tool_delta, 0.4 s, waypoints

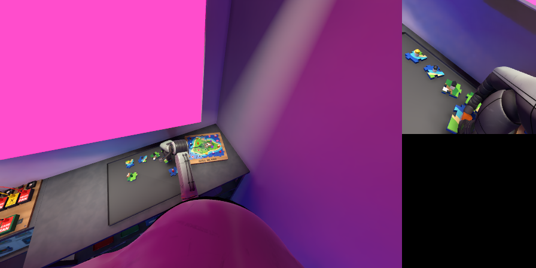R -220 778 464, -13 99 -6, -57 -3 82, 2, tips 20 42 148, 22 71 149, 8 54 76, -14 52 67. Base. Head 9 50. Camera 868, 0 76 65, 100 0 0

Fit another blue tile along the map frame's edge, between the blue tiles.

R353488479497499533498t501510497i501490497m500500500r500500500 B500500500
